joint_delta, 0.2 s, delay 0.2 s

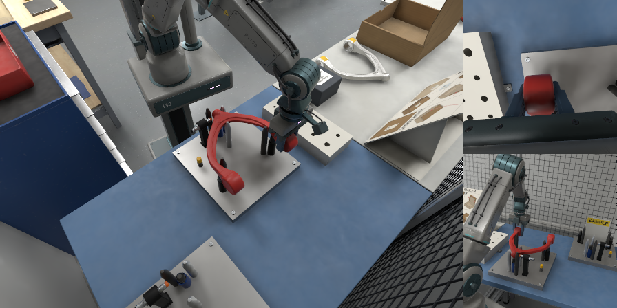R joints -3 38 21 89 -15 56 16, 596 163 124, -1 0 -100, 21 -98 -1, 36. Torso joints 506. Camera 934 -162 711, -53 24 -81, 47 88 -4

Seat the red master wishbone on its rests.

R490513494488493516506464
